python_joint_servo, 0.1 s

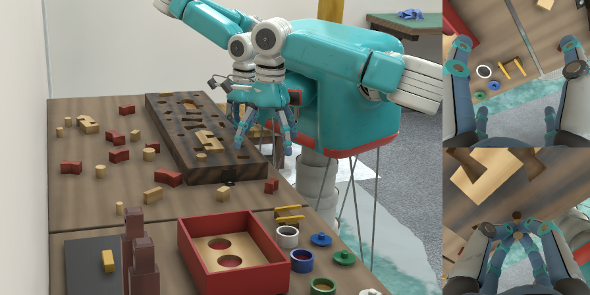R joints 118 27 -87 116 -72 71 119, 286 0 100, 1 -1 -100, -98 18 -1, 8, tips 0 -8 122, 11 0 122, 0 14 123, -10 0 123. L joints 84 76 -55 113 -74 101 -31, 418 282 182, 0 0 -100, 0 -100 0, 126, tips 0 73 123, 73 0 123, 0 -73 123, -73 0 123. Torso joints 317. Base. Camera 1116 1192 599, -51 -78 -36, -85 53 3
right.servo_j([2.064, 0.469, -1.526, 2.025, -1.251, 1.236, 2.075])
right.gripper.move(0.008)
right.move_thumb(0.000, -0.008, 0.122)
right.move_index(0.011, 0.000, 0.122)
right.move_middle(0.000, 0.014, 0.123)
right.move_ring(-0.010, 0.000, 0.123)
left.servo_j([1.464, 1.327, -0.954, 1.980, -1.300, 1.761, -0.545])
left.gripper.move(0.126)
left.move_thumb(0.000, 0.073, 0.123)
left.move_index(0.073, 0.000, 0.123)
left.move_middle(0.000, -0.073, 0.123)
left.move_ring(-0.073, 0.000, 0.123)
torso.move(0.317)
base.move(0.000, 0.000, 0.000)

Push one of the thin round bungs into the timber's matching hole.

right.servo_j([2.016, 0.467, -1.548, 2.026, -1.285, 1.197, 2.067])
right.gripper.move(0.000)
right.move_thumb(0.000, 0.016, 0.105)
right.move_index(-0.018, 0.001, 0.099)
right.move_middle(0.001, -0.021, 0.095)
right.move_ring(0.023, 0.001, 0.096)
